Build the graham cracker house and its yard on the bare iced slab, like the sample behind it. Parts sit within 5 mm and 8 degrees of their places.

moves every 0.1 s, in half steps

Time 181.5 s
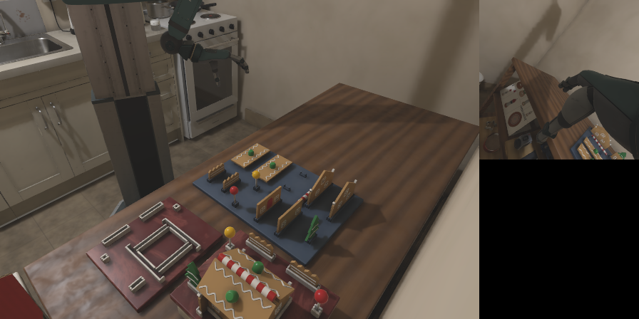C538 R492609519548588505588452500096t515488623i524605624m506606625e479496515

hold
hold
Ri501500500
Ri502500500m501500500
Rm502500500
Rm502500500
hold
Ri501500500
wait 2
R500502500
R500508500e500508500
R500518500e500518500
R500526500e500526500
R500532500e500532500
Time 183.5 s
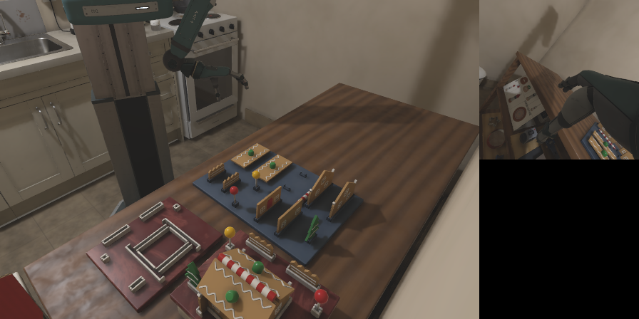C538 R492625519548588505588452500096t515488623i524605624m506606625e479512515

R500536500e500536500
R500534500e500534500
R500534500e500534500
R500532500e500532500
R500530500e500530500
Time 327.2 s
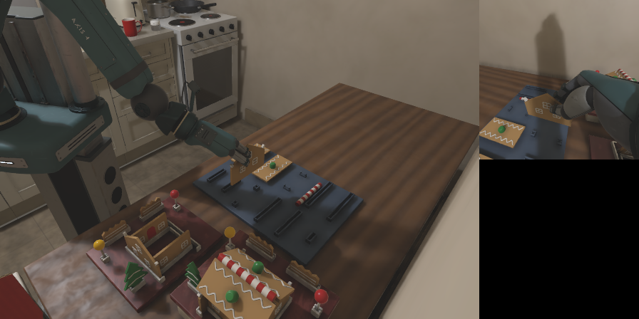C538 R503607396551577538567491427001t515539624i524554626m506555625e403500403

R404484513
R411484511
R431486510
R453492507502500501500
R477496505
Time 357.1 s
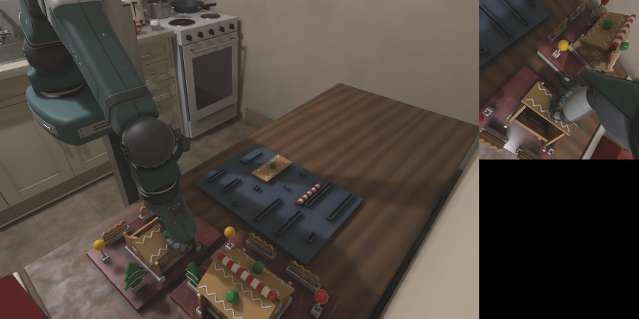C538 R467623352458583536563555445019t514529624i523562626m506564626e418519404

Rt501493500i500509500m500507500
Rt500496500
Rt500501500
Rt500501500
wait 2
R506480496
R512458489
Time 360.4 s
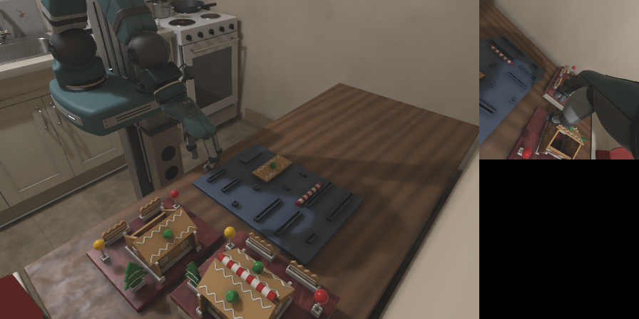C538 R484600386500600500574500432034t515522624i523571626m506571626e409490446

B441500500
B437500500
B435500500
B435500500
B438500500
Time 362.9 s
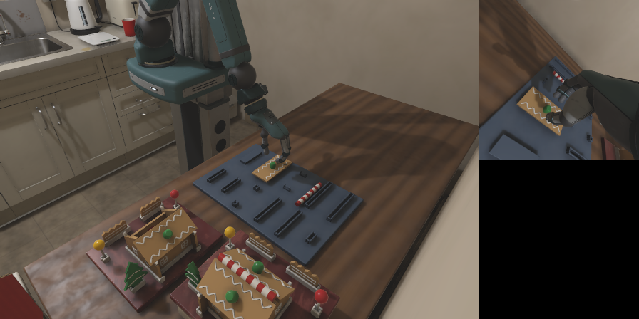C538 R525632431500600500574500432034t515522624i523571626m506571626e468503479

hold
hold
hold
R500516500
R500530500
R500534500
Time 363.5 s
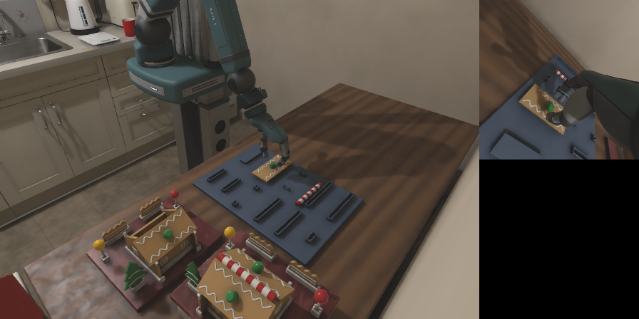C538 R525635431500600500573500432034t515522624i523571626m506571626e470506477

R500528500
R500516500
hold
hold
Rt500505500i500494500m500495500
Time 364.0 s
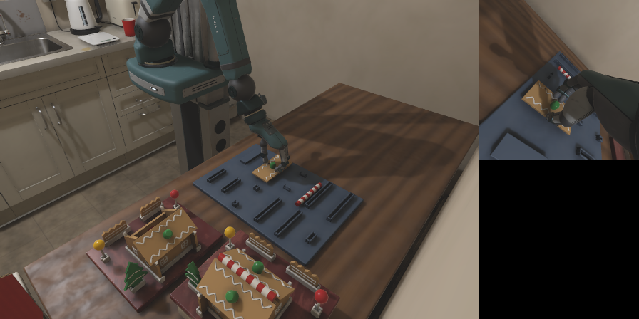C538 R525639431500600500573500432034t515522624i523571626m506571625e472508475

hold
Rt500501500i500494500m500494500
Ri500494500m500494500
Ri500494500m500494500
Ri500493500m500494500
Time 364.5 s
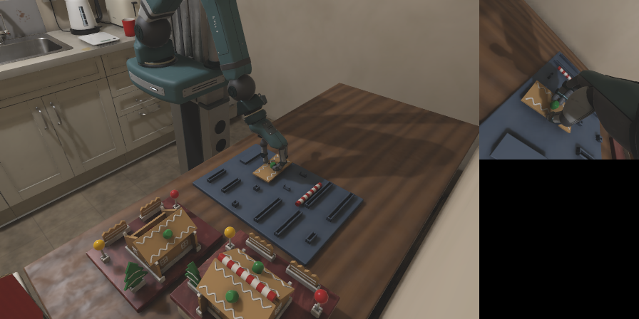C538 R525639431500600500573500432024t515523625i524562626m506562626e472508475

Ri500497500m500494500
Ri500500499m500494500
Rm500494500
Rm500494500
Rt500503500m500499499
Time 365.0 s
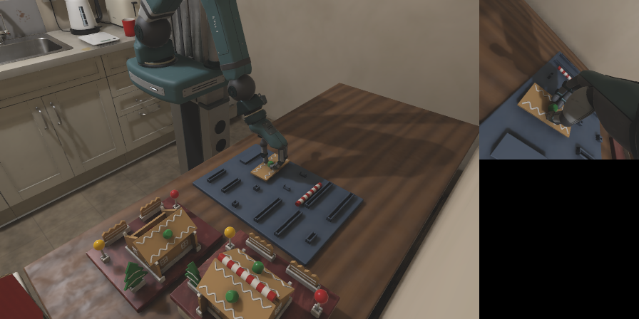C538 R525639431500600500573500432018t515524624i524561625m506553626e472508475

Rt501507499i500498500m500499499
Rt501508499i500497500
Rt500505499i500498500m500499499
Ri500497500m500497499
Rt500503500m500496499
hold
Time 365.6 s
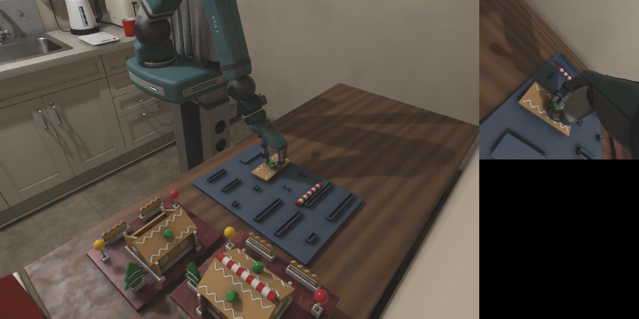C538 R525639431500600500573500432012t515528624i524557625m507554625e472508475

R500498500t500505499i500498499m500495498
R500484500t500506499i500497499
R499464502t500507498m499495498
R500452511496500494500t500508499m499494498
R504448518491496488500t500508498
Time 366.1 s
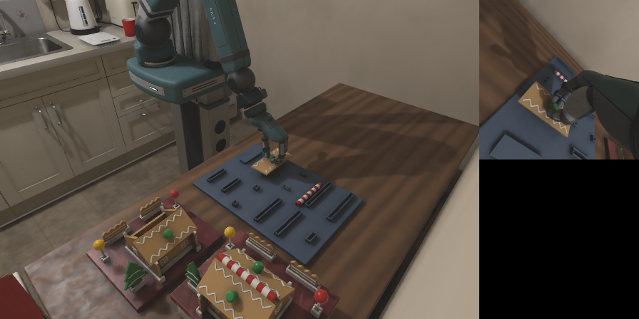C538 R526634431501600499573499432011t516528624i524556625m507553625e469504478

R508454531484494484500i499497499
R509462539480492478500t499508498
R513466543479490476500t499509498
R513466543479490476500t499510498i499496499m499494497
R513468543481490476500t499511497
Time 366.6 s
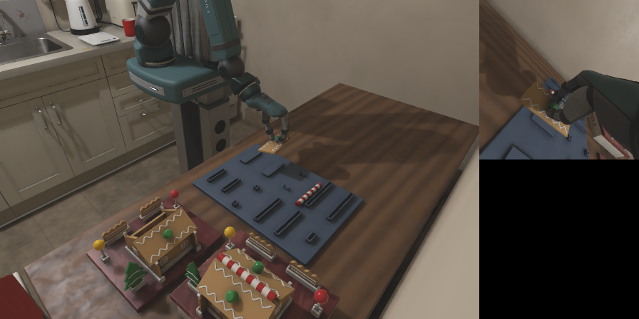C538 R529622440520597483576474440010t516529624i524556625m506552626e466498486

R513468543481490474500
R513468543481490474500
R511470540483490475500
R510478533486492480500
R507486524490494486500
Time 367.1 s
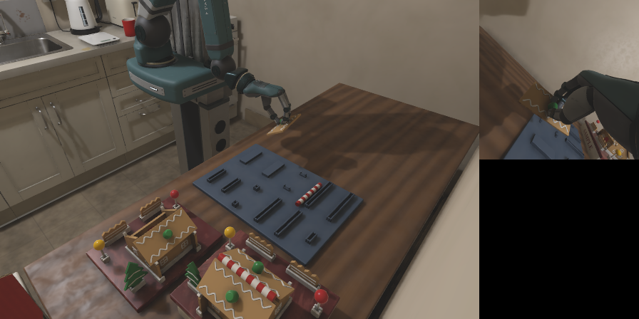C538 R533613451544584469571446454009t515530624i524556625m506552625e469498489

R504492512
hold
hold
hold
B502500500
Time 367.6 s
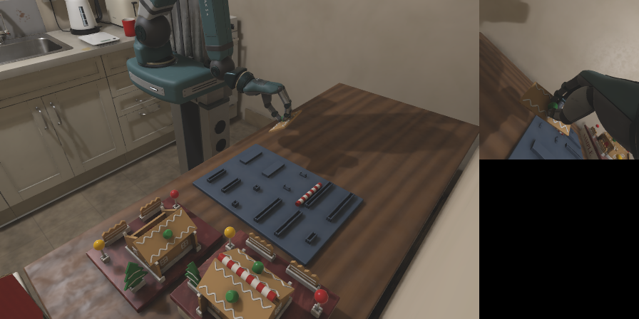C538 R533612452547582468570443456009t515530624i524556625m506552625e469499489

B509500500
B518500500
B528500500
B537500500
B545500500
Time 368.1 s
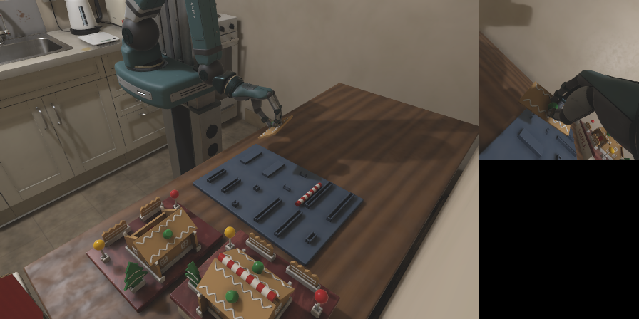C538 R524612442547582468570443456009t515530624i524556625m506552625e461499481

R498500499 B552500500
B558500499
B562500499
Rt499509497i499495498m500494496 B565500500
B567500500
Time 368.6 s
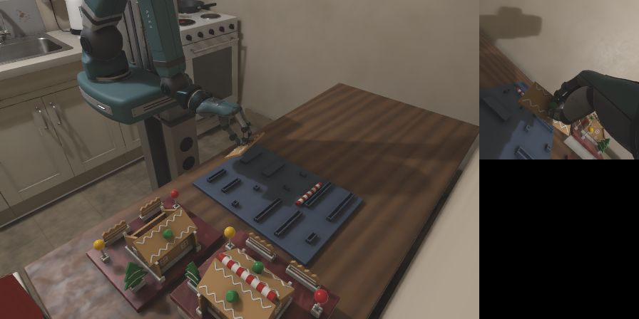C538 R501612417547582468570443456009t515529624i524556625m506551625e439499457

B568500500
B567500499
B565500500
B561500500
B555500500
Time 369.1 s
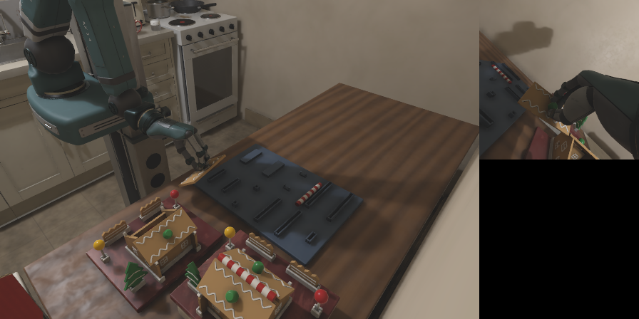C538 R478612393547582468570443456009t515529624i524555625m506551625e415499431

B549500499
B542500500
B534500500
B525500500
B516500500
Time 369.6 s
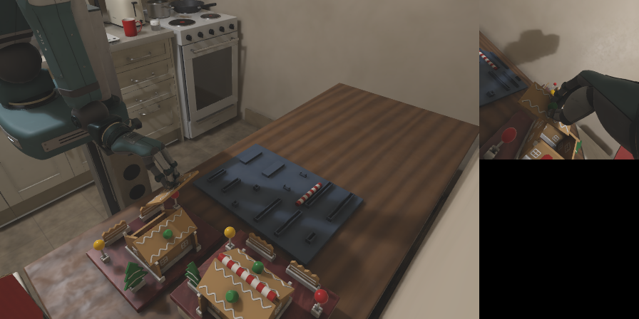C538 R463612377547582468570443456009t515529624i524555625m506551625e400499415

hold
hold
hold
hold
hold
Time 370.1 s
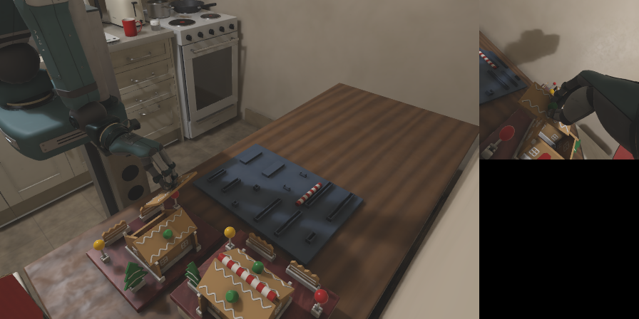C538 R463612377547582468570443456009t515529624i524555625m506551625e399499414

hold
hold
R485500478503508499500
R465502454503516497500t498510498m500495498
R456510440505520498500
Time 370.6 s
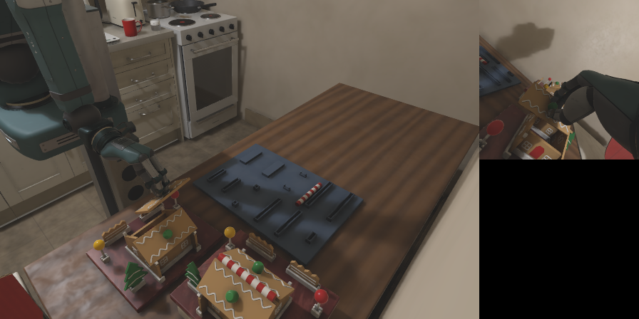C538 R458612370546582466565443450009t515529624i524555625m506551625e398499412

R456522438505520498500
R470534458503514499500
R486540485
R497526497
hold
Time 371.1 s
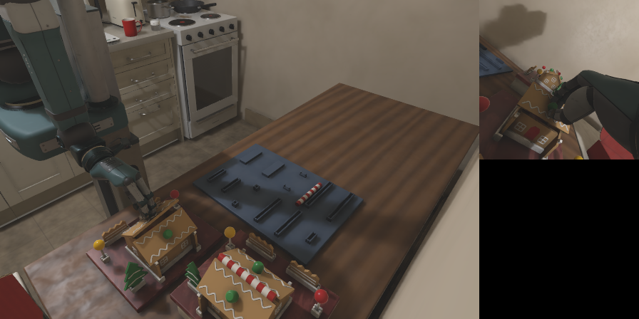C538 R453620363544583465561444444009t514529624i524555625m507552625e401505403

hold
hold
R501504498503502499500
R499510497t501510498m499494497
R498510499
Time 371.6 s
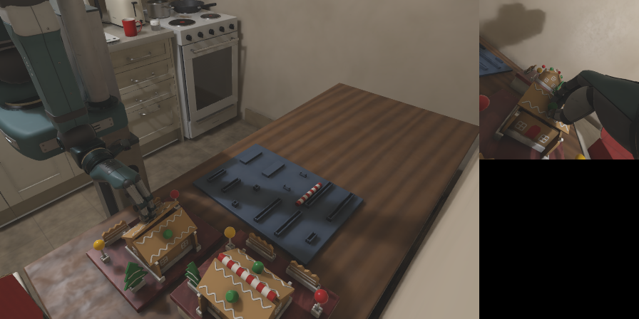C538 R453621362544583465560444443009t514529624i524555625m506551625e401506402

R497508501
R497508501
R497508503t500508498i499497499m500495497
Rt500503499i500499499m500498499
Rt500499500i500501500m500501500
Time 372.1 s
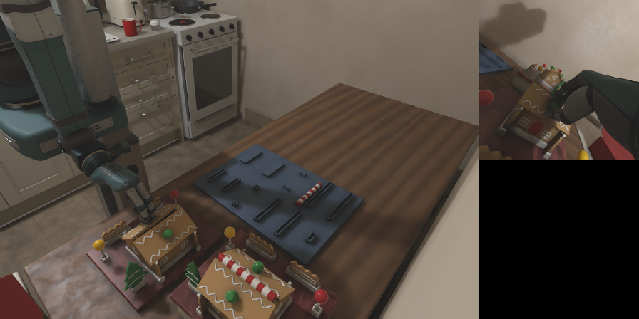C538 R452623363544583465560444443010t514528625i524556625m506551625e402508401

Rt500497500i500503500m500503500
Rt500495500i500505500m500506500
Rt500490499i501513500m500517499
Rt501494500i500511501m500516500
Rt501500500
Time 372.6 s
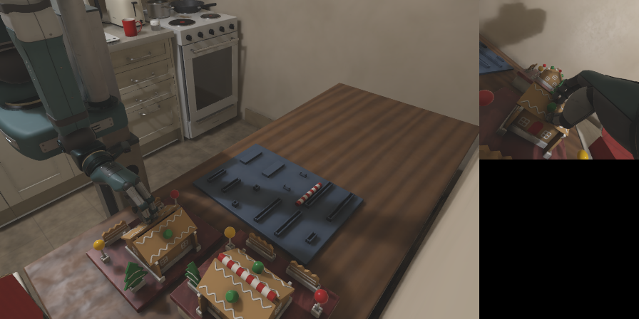C538 R452623363544583465560444443033t515520624i524568625m506568625e402508401

Rt501504500m500504500
hold
hold
Rm500500501
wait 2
R492480506
R486460510t500503501i500497500m500497500
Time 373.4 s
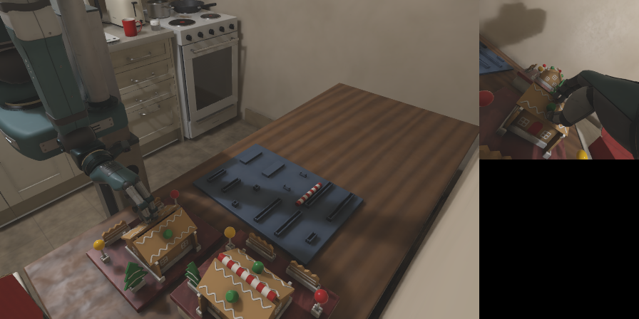C538 R452621363544583465560444442030t515524624i524569626m506570626e401506402

R489444507502500501500t500503499i500497499m500497499
R498440499505500504500t500503500i500497500m500497500
R507456487511500512500t500504499i500497499m500497499
R510478478517502523500t500498500i500501500m500501500
R512490472520502526500t499500500i500501500m500501500
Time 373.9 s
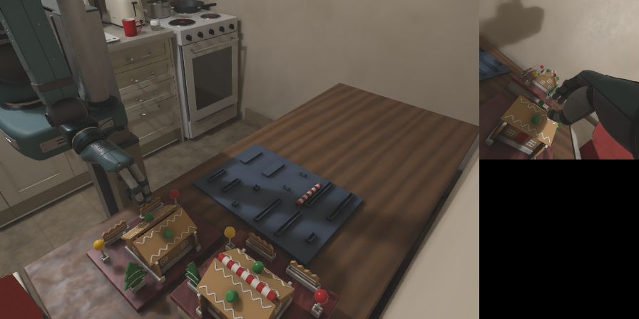C538 R451610363538588470563452439022t516528624i524565625m506566625e388494413

R512494472520502526500i500501500m500501500
R512496472522500529500
R512498472522500529500
R512498472522502527500
R509500474521502524500
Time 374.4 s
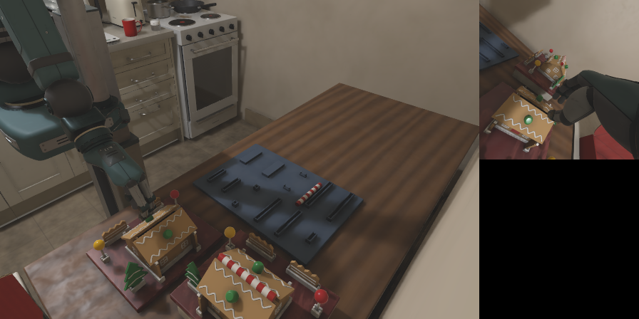C538 R454609356513598489571483432024t515527624i524566625m506567625e385492414

R507500481517500519500
R505498487511500512500
R502498494506500506500
hold
hold
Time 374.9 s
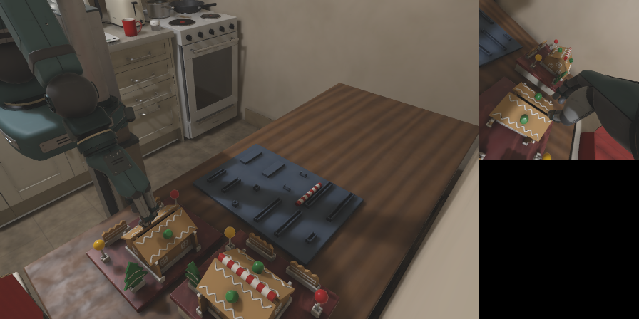C538 R455609352500600500572500430024t515528624i524566625m506567625e387493412

hold
B495500500
B486500500
B476500500
R503500503 B467500500
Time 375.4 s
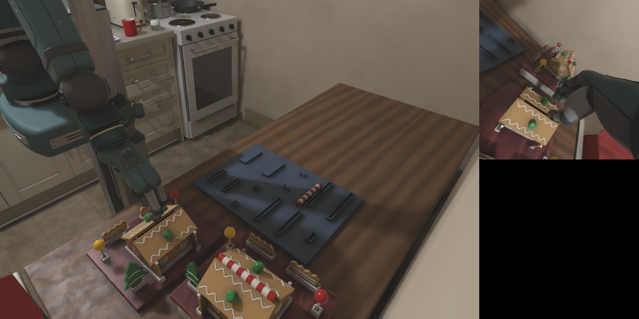C538 R460609358500600500572500430024t515528624i524566625m506567625e391493416

B459500500
B452500499
B445500499
B439500499
B436500500
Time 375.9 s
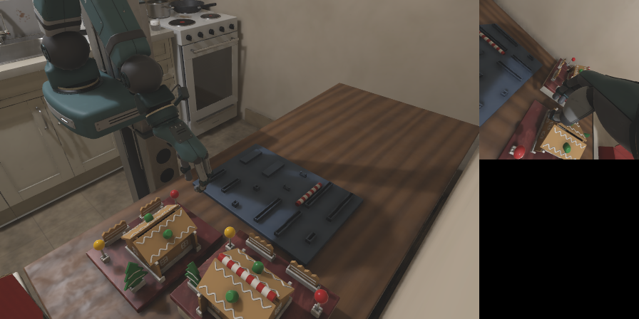C538 R480609379500600500572500430024t515528624i524566625m506567625e410493437

B434500500
B433500500
B433500499
B435500499
B438500499
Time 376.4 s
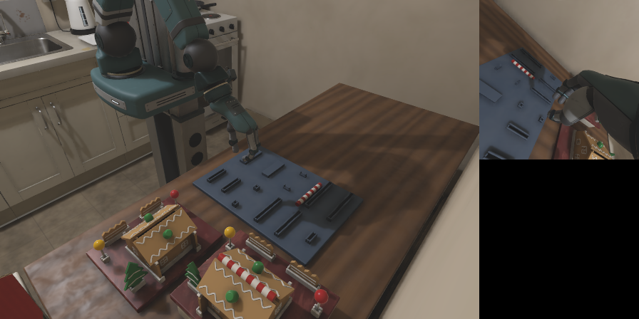C538 R503609403500600500572500430024t515528624i524566625m506567625e435493463

B442500500
R498500499 B448500500
B456500500
B464500500
B472500500
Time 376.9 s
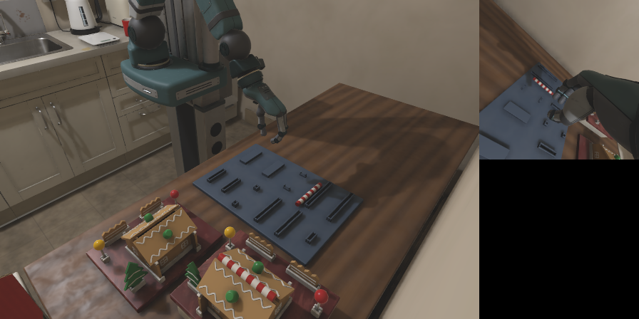C538 R522609424500600500571500430024t515528624i524566625m506567625e453493483

B482500500
B491500500
hold
hold
hold
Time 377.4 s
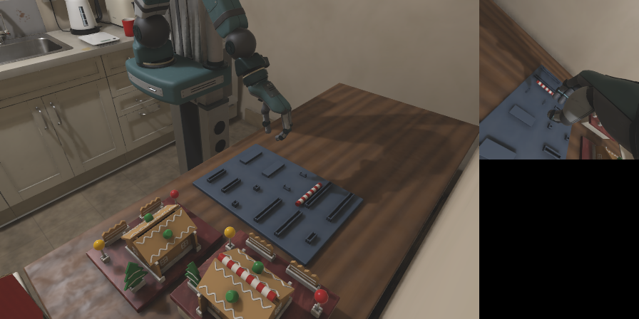C538 R524609426500600500571500430024t515528624i524566625m506567625e457493486

hold
R513514488
R528530474
R546544459
R556554450
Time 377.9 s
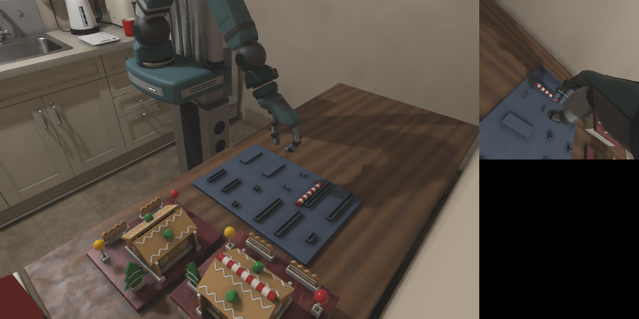C538 R530615421500600501572500430024t515528624i524566625m506567625e463499481

R559558447
R561560447
R560558449498498499500
R555554454
R537546466
